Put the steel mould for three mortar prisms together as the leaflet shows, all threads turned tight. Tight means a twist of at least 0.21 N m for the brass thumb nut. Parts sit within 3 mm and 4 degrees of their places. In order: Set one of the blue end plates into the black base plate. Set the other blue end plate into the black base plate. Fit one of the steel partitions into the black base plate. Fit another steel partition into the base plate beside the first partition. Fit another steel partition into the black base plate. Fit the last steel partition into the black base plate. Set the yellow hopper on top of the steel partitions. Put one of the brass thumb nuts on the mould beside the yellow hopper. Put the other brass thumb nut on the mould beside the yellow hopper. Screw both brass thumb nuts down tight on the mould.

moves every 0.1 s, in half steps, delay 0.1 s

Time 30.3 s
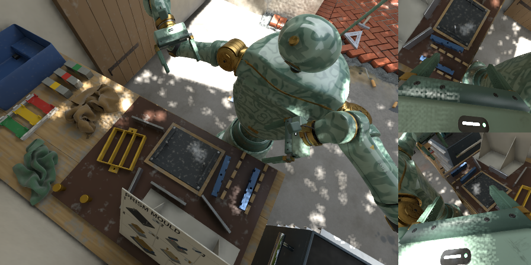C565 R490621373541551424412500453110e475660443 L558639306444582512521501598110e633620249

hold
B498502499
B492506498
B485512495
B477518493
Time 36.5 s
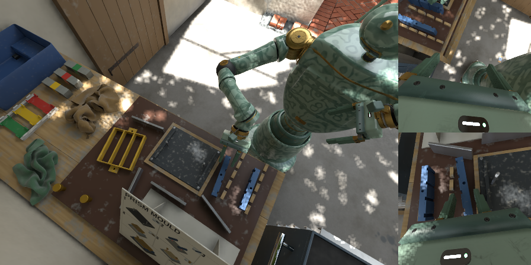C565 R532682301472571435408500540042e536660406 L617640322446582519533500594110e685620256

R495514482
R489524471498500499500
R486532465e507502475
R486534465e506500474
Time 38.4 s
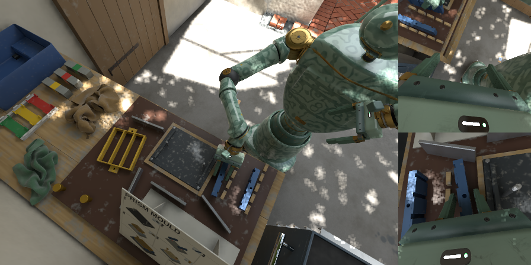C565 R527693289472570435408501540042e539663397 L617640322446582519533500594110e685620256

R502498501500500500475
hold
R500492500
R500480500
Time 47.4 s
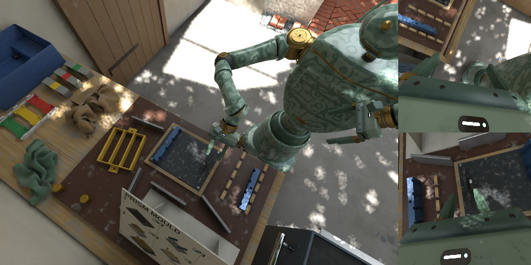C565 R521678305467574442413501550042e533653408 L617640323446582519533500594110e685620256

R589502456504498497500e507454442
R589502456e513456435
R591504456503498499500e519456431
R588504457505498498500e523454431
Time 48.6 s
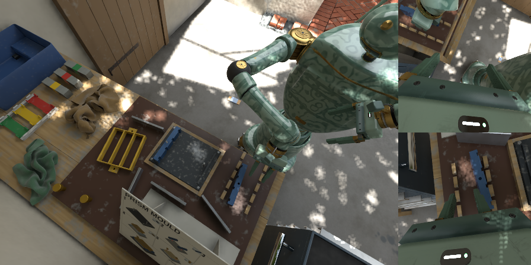C565 R561680285470578445413500548042e542635379 L617640323446582519533501594110e685620256

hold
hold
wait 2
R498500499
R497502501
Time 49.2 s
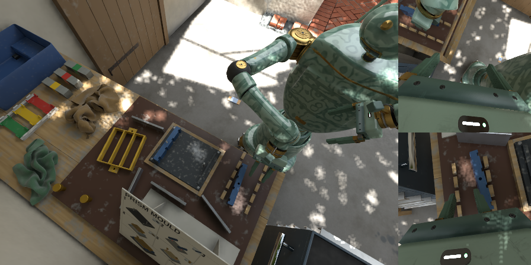C565 R561679285470578445412500548042e542635379 L617640322446582519533500594110e685620256

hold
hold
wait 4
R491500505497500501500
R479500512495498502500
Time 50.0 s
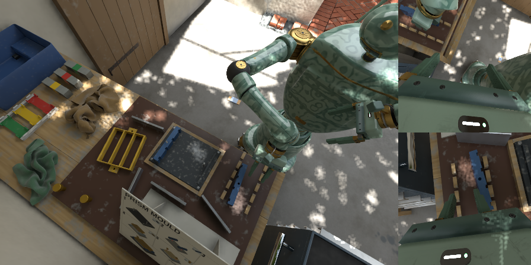C565 R561680285470578445412500548042e542635379 L617640322446582519533500594110e685620256

R464502521491494505500
R452504526488492507500
R458504524489494506500
R473500516491496505500
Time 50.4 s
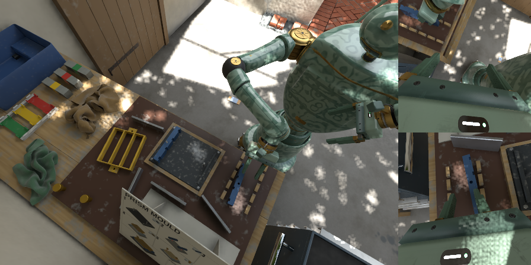C565 R553681289470573439411500545042e537638387 L617640322446582519533500594110e685620256

R488500507
hold
hold
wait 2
R496506494
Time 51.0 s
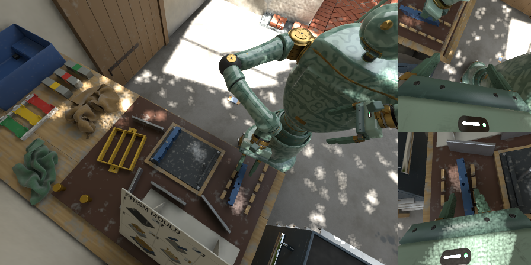C565 R549681291469570436410500543042e535640392 L617640322446582519533500594110e685620256

R492516485
R486528474
R482536467
R483536466
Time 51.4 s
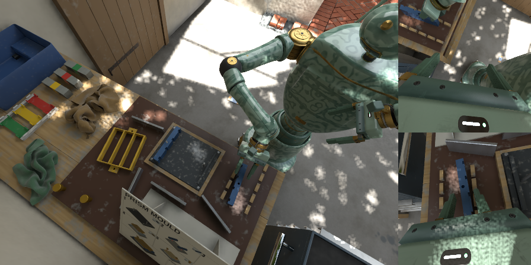C565 R547684288469571436410500544042e537642390 L617640323446582519533501594110e685620256

R486534469
R489526477
R494516484
R497506492
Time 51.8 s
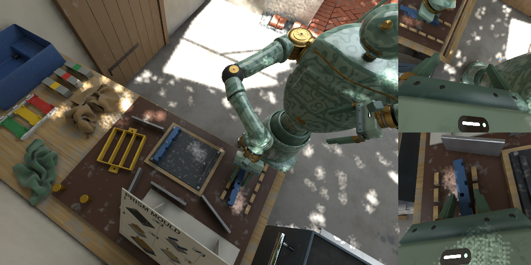C565 R544692281469571436410500543042e539647385 L617640322446582519533501594110e685620256

hold
hold
R499500502498500499460
R499500502498500499460
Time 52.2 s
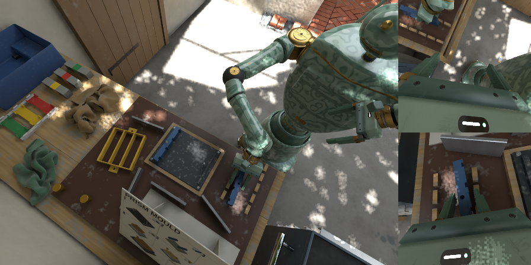C565 R543693280469571436410500544042e540648384 L617640323446582519533501594110e685620256

R502498501500500500472
hold
R500496500
R500488500
R497474501
